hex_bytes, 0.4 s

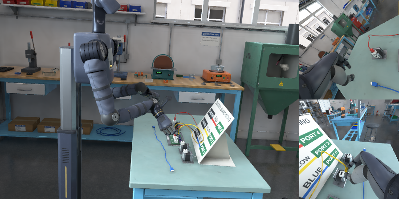R 189 574 1534, 66 75 4, 4 2 -100, 4, tips 15 33 124, 15 59 126, 7 45 64, -10 43 56, -22 41 51. L 68 526 1920, 10 93 35, -67 32 -67, 10, tips 15 -29 124, 15 -64 125, 6 -44 74, -10 -40 66, -21 -39 59. Base. Camera 679, 1 24 97, 100 -6 0

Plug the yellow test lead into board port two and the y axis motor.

8407FB8597757B67FAFFF800800800800800800800800800800800800800800800800800800800800800E5E800800800800800800800800800800800800800800800800800800
